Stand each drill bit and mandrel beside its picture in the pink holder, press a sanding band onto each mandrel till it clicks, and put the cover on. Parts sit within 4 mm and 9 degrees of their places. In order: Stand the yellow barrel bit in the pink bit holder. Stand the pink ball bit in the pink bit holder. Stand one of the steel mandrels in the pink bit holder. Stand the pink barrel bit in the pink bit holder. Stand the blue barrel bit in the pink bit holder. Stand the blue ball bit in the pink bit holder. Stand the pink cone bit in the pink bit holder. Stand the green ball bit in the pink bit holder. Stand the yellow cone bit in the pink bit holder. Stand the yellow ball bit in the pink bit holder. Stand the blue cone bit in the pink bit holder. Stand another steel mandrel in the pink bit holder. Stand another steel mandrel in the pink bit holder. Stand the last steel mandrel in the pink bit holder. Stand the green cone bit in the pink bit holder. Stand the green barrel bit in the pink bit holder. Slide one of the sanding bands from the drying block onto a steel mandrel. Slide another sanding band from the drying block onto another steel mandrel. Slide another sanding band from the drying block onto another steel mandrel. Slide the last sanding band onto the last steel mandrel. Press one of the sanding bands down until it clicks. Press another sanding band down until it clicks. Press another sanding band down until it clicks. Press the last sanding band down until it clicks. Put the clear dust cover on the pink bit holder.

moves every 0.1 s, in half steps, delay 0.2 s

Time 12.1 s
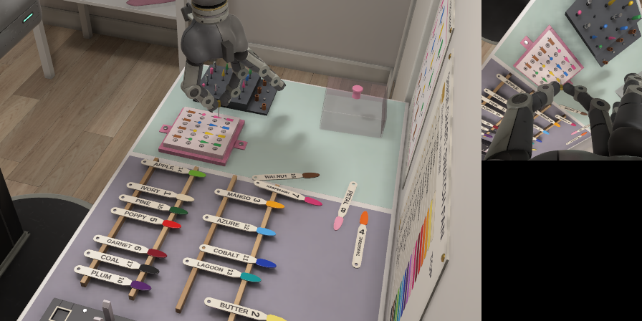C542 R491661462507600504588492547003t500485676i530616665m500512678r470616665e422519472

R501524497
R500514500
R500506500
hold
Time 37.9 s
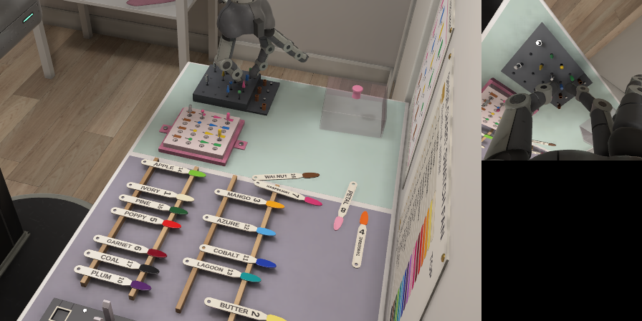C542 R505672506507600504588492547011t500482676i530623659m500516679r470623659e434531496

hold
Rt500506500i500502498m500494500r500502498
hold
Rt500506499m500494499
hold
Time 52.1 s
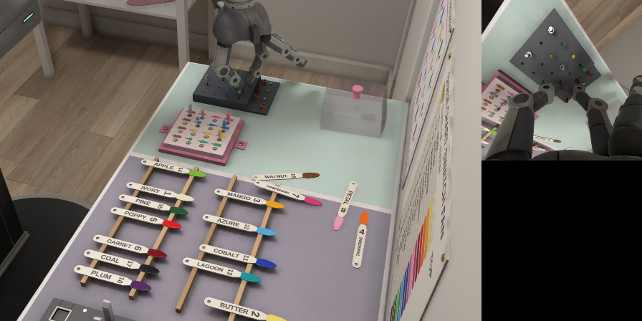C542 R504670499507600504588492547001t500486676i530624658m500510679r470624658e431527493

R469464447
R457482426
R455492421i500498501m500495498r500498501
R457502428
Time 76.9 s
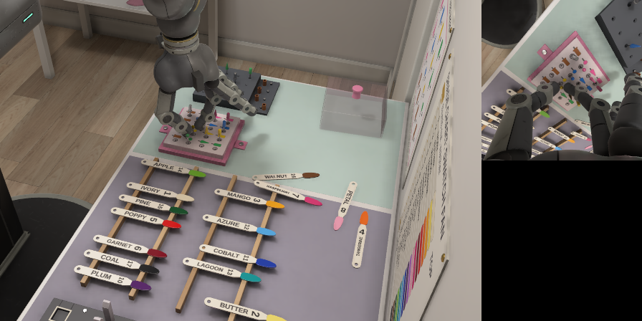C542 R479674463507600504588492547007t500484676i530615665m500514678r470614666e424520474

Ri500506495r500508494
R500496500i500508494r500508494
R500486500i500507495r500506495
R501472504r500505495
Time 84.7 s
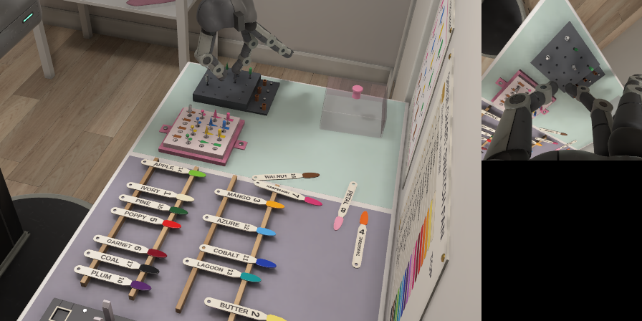C542 R497665501507600504588493547012t500481676i530621660m500517678r470623659e426523495

R508532523
R502532506i500503497
R500524500
R500512500i500503497
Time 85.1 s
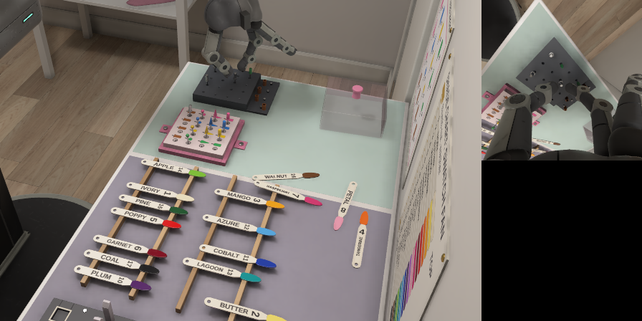C542 R499671508506600504588493547012t500481676i530620661m500517678r470623659e430527500

Ri500503497
Ri500503497
Ri500507494
Rt500502499r500502498
Rt500506499i500507494m500496500
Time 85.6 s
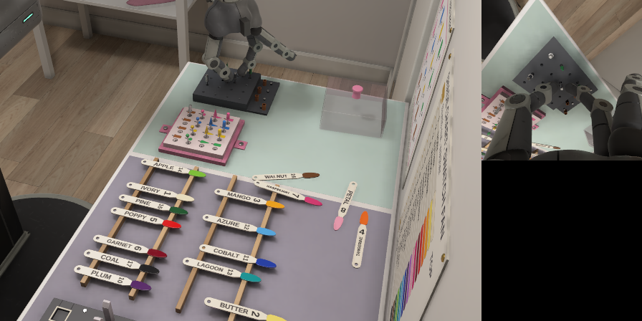C542 R499672508507600504588492547012t500481676i530617663m500517678r470623659e431528500

hold
Rt500505500m500496500
Rt500504500m500496500
Rt500500499m500499500
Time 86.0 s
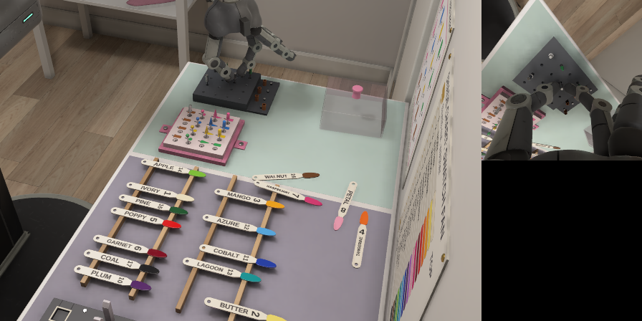C542 R499672508507600504588492547005t500486675i530624657m500514678r470622659e431528500

Ri500498502m500497499r500501499
R500492500t500502499i500497503m500496498r500499500
R500480500i500496503r500499501
R497460497i500497503m500497499
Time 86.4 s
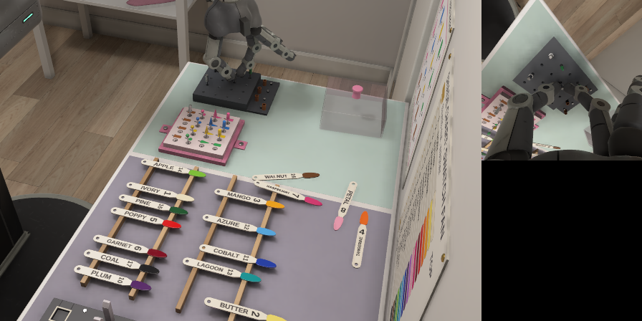C542 R499672508507600504588492547004t500486675i530624658m500513678r470621660e430528500

R493442492i500498502r500501499
R479448469i500496503
R457470439i500498502
R446488419i500499500r500499501
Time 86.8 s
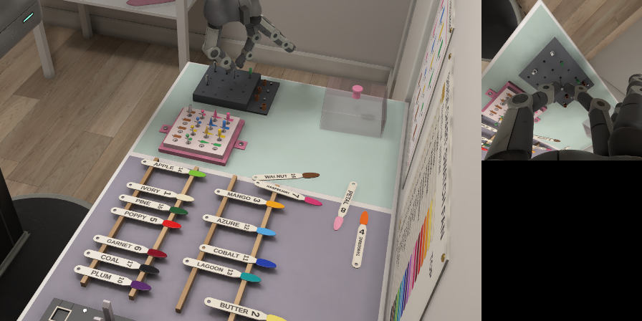C542 R498663506507600504588491547003t500487675i530621661m500513678r470619662e423522497

R442496414r500497502
R441498419
R444500420r500500499
R449504427r500499501
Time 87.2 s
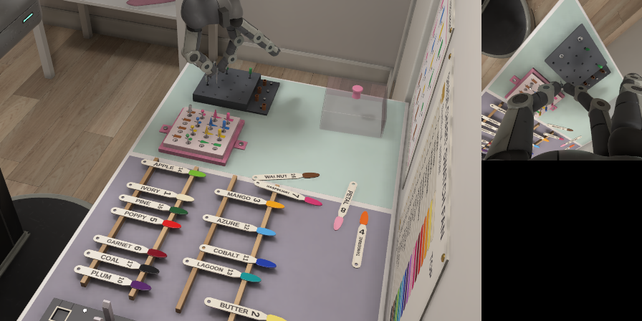C542 R486660489507600504588491547003t500487676i530614666m500513678r470617663e416515487

R456510437
R469520456
R482530474
R492532488498500501500r500500499
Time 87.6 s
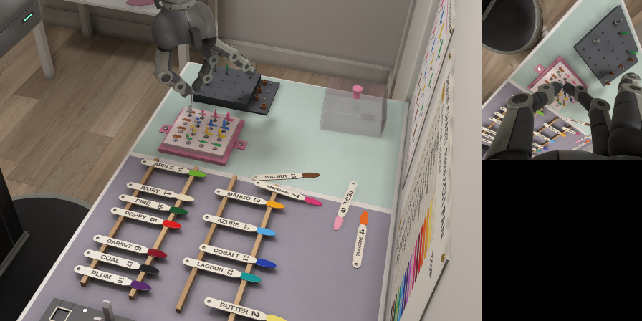C542 R475661474507600504588491547003t500487676i530614666m500513678r470616664e413513480

R497526497
R498516501
R500506500r500501500
hold
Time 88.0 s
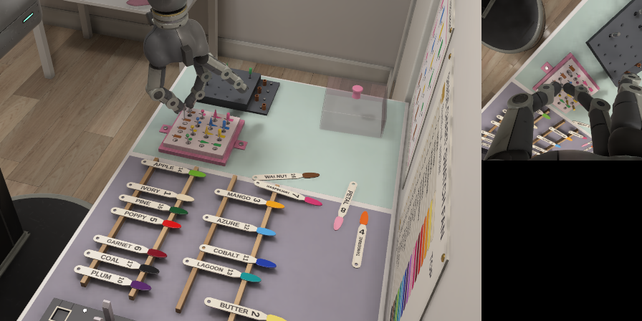C542 R474668472507600504588492547003t500487676i530613666m500513678r470615664e417515479

hold
hold
R495500498r500502498
R492500496
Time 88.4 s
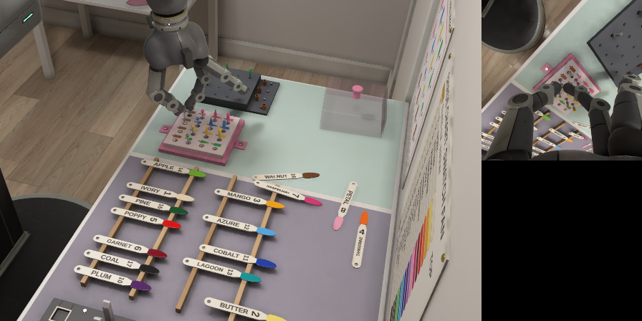C542 R474668472507600504588492547003t500487675i530613666m500513678r470616664e417516480

R492500496
R497500499r500498501
hold
hold
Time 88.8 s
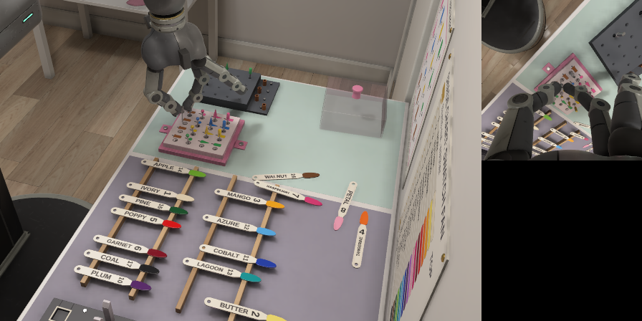C542 R473668471507600504588492547003t500487675i530613666m500513678r470618663e416515479

hold
R504500501
R509502501
R510502503
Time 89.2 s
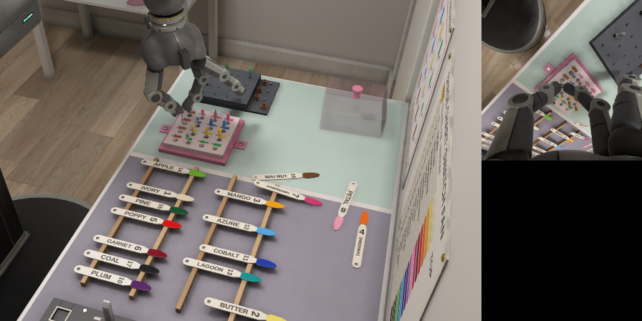C542 R473668471507600504588492547003t500487675i530613666m500513678r470615664e417515479

R507502502
R502502499
R500506500
R500510500
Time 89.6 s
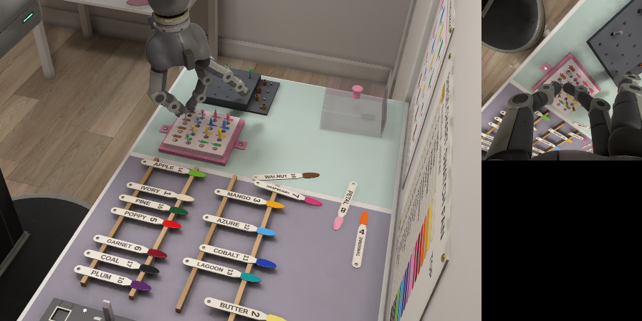C542 R474669472507600504588492547003t500487675i530613666m500513678r470615664e418516479

R500510500
R499510498
R499510498e510506505
R499510498
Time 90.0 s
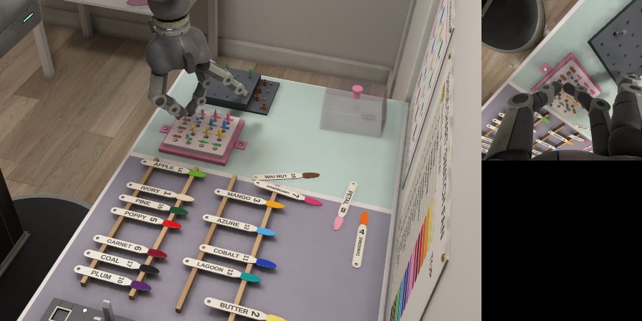C542 R474671472507600504588492547003t500487675i530613666m500513678r470615664e419517479

R500506500
R500502500
hold
hold
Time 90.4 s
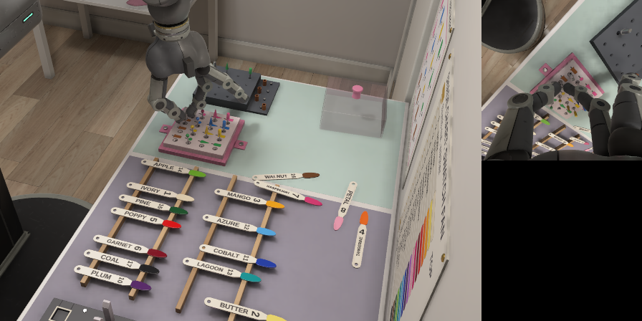C542 R474672471507600504588492547003t500487675i530613666m500513678r470615664e421518480

R500500500t500501500i500503497m500498500
Rt500501500i500501500m500499500
Rt500499500m500501500
Rt500497500m500503500
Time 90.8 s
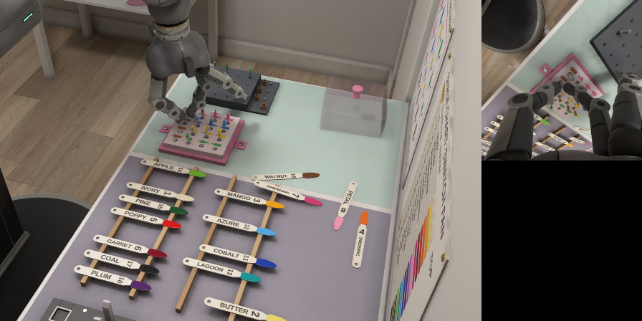C542 R474672471507600504588492547003t500486676i530612667m500513678r470615664e421518480

Ri500501500
hold
Rt500498500i500504497r500504497
Rt500498500i500507494r500507495
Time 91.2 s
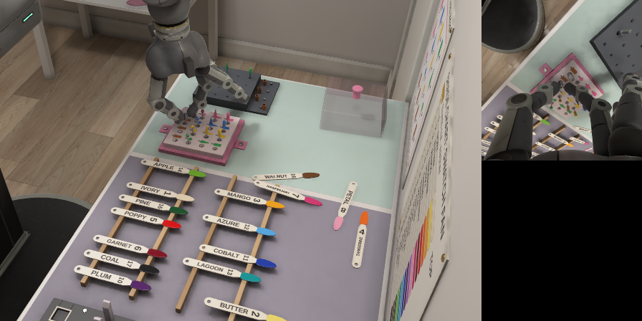C542 R474672471507600504588492547008t500484676i530615666m500516678r470615664e421518480

R500494500i500506495r500507494
R500482500i500505496r500505496
R501470510i500505496r500503497
R507462527
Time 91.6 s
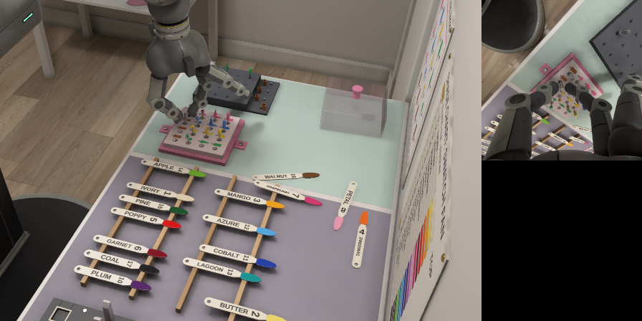C542 R474671471507600504588492547010t500482676i530617664m500516678r470621660e421518480

R517466553i500505495
R524482580i500504496r500501499
R527496594
R529502600i500503497
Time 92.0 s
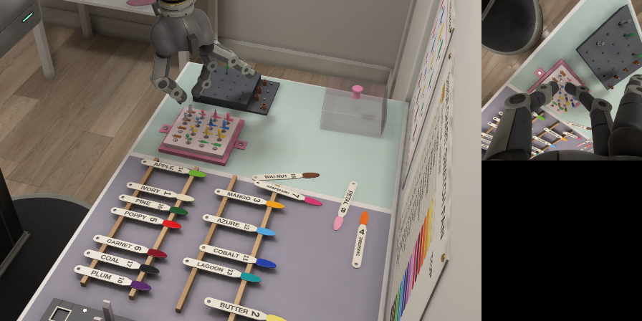C542 R478664483507600504588492547011t500482676i530621661m500516678r470624657e415515486

R529502600
R528500596
R525502589i500503497
R523506577
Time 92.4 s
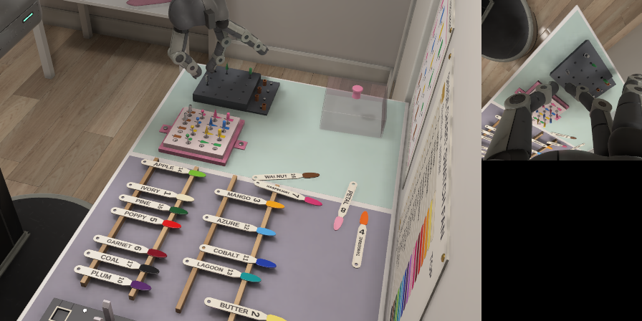C542 R483664502507600503588493547011t500482676i530620661m500516678r470624657e417517494

R516516558i500503497
R510530535i500503497
R505536513i500503497
R501528502i500503497e515516512
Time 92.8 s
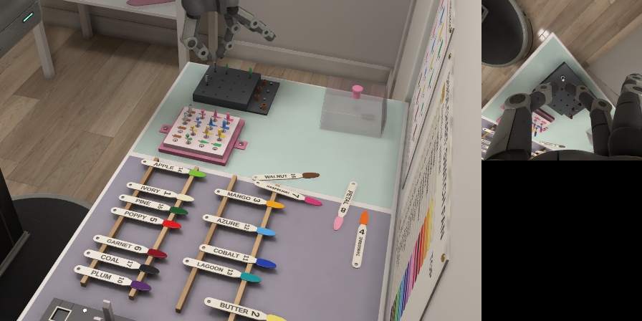C542 R488668518507600503588493547011t500482676i530617663m500516678r470624657e422522504

R500516500i500504496
R498508501
Ri500506495
hold
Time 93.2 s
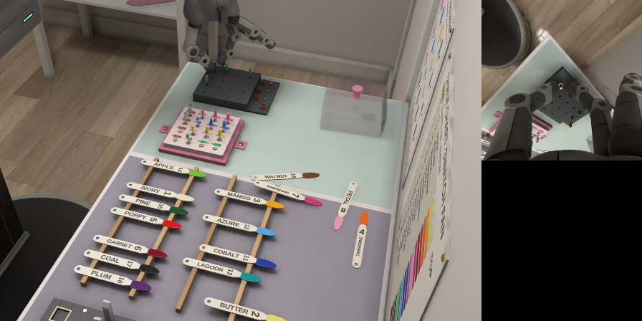C542 R488673518507600504588492547011t500482676i530615665m500516678r470624657e424525506

hold
Rt500505500i500508493m500494500
hold
Rt500505500m500494500
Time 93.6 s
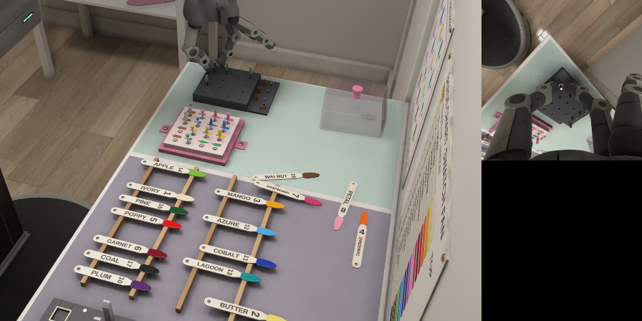C542 R488673518507600504588492547009t500482676i530619662m500515678r470624657e424525506

Rt500502500
Rt500501499i500501499m500496498r500498502
Ri500499501r500496504
R500494500i500498501r500495504
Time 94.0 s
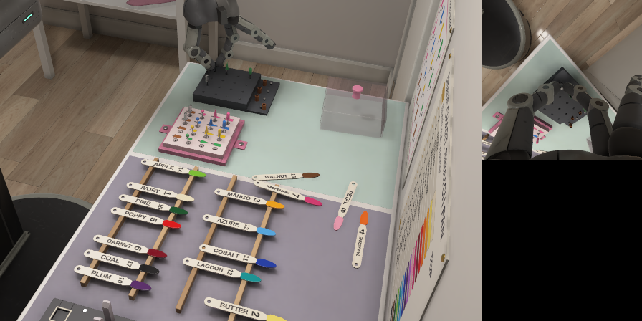C542 R488672518507600504588492547003t500485676i530623659m500512679r470624657e424525506

R500482500t500502499i500499501r500494505
R499464496
R497446491i500496503r500497503
R493444473i500498501
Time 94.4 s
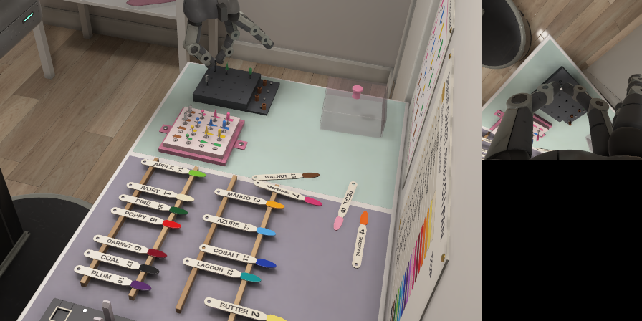C542 R488670518507600504588492547003t500485676i530621660m500511678r470619662e423524505

R482464438
R475484411i500498501r500500499
R471494400r500502498
R469498401r500501499
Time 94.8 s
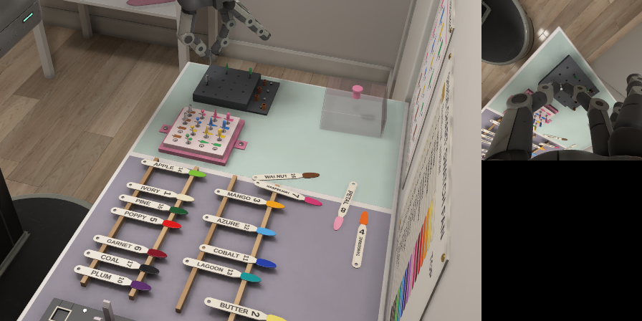C542 R484660506507600504588492547003t500485676i530618662m500511678r470616664e415516497

R470500403r500499501
R470500404
R471500406
R474502414
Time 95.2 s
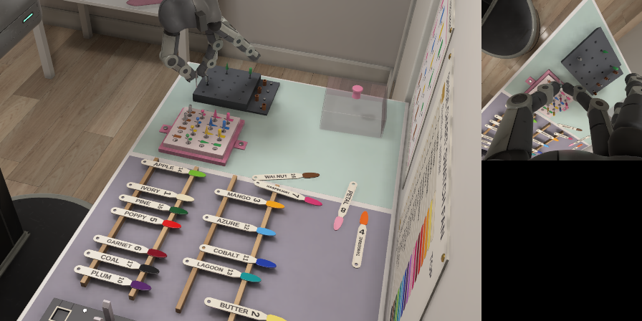C542 R478660487507600504588492547003t500485676i530616664m500511678r470617663e412514489

R477508423
R484518442
R490530465
R495534485
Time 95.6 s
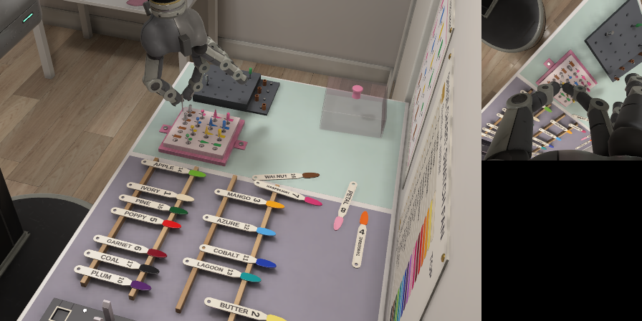C542 R473662467507600504588492547003t500485676i530616664m500511678r470616664e411513479

R498528494
R497518499
hold
R500500500
